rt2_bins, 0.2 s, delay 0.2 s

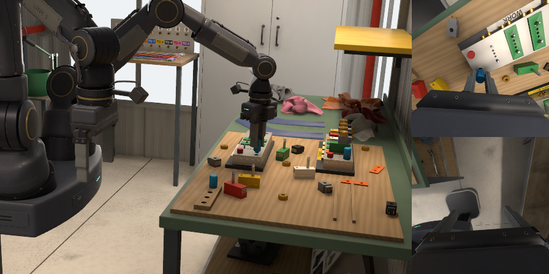R 296 -316 204, 0 0 -100, -8 -100 0, 110. L 575 319 92, 0 0 -100, 60 80 0, 20. Base. Camera 626 -1330 562, -12 96 -27, 99 13 4

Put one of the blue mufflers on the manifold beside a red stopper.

0 128 128 128 128 128 128 0 128 128 125 128 128 128 224 128 128 128
